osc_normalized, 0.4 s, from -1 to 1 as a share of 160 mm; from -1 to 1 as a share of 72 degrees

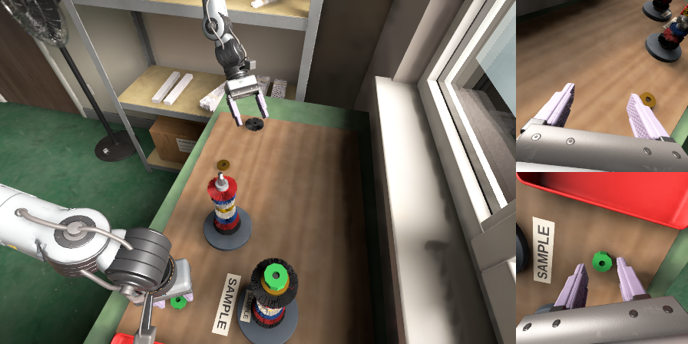R 320 -199 55, 0 1 -100, -80 -60 0, 45. L 267 320 115, 58 -49 -64, -64 -77 0, 80. Base. Camera 516 -263 615, -23 60 -77, 92 38 2

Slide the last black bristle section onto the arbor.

[0.000, 0.000, 0.000, 0.000, 0.000, 0.000, 0.04, -0.113, 0.447, -0.251, 0.000, 0.000, 0.000, -0.70, 0.000, 0.000, 0.000]
